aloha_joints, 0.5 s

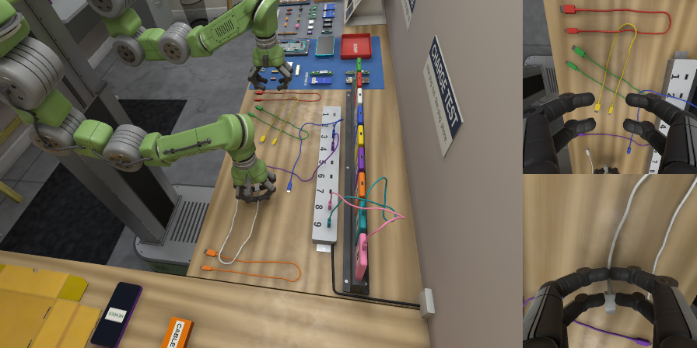R joints -2 -13 67 54 131 130 -59, 522 -189 37, 7 -3 -100, -97 -24 -6, 0, tips 19 -7 130, 18 6 131, -18 13 130, -18 -14 130. L joints -6 -5 87 36 109 160 -65, 525 154 158, 0 1 -100, 100 -1 0, 36, tips 19 26 131, 18 -26 131, -18 -26 131, -18 26 131. Torso joints 675. Base. Camera 714 -647 756, -21 58 -78, 98 17 -14
[-0.103, -0.095, 1.514, 0.625, 1.905, 2.786, -1.140, 0.29, 0.019, 0.026, 0.131, 0.018, -0.026, 0.131, -0.018, -0.026, 0.131, -0.018, 0.026, 0.131, -0.038, -0.229, 1.178, 0.936, 2.283, 2.276, -1.035, 0.00, 0.019, -0.007, 0.130, 0.018, 0.006, 0.131, -0.018, 0.013, 0.130, -0.018, -0.014, 0.130, 0.675, 0.000, 0.000, 0.000]

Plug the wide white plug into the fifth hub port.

[-0.103, -0.095, 1.513, 0.626, 1.905, 2.785, -1.139, 0.29, 0.019, 0.026, 0.131, 0.018, -0.026, 0.131, -0.018, -0.026, 0.131, -0.018, 0.026, 0.131, -0.146, -0.368, 1.165, 1.206, 2.405, 1.931, -1.179, 0.00, 0.019, 0.015, 0.111, 0.018, -0.026, 0.100, -0.018, -0.018, 0.104, -0.018, 0.017, 0.104, 0.675, 0.000, 0.000, 0.000]
